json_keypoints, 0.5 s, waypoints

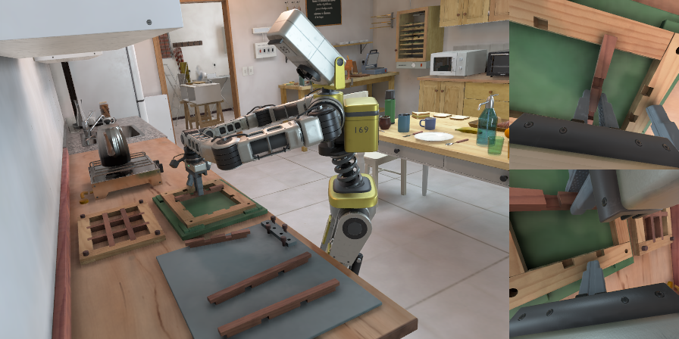R 594 29 52, 27 52 -81, 64 53 55, 0. L 523 114 51, 0 0 -100, 65 -76 0, 16. Base. Camera 4 1318 544, 23 -92 -32, -97 -21 -10
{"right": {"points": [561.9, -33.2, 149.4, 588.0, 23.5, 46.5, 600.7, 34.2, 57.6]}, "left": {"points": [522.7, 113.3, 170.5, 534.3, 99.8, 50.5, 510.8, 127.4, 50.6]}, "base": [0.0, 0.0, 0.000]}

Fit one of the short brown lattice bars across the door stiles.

{"right": {"points": [562.9, -33.4, 123.9, 584.4, 19.9, 18.1, 598.0, 31.3, 28.6]}, "left": {"points": [524.2, 113.7, 155.0, 531.0, 106.3, 35.0, 518.2, 121.6, 35.0]}, "base": [-0.1, 0.0, 0.000]}
